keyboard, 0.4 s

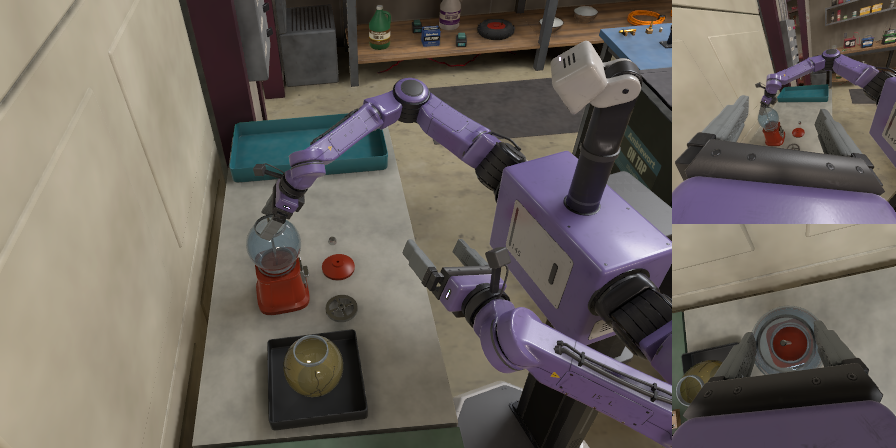R -231 942 1013, -57 82 -3, -5 0 100, 80. L 126 664 629, -39 7 92, 86 38 34, 94. Base. Camera 1222, -4 69 73, 100 6 0

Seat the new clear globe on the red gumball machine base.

R> a3 f2 s1 x5
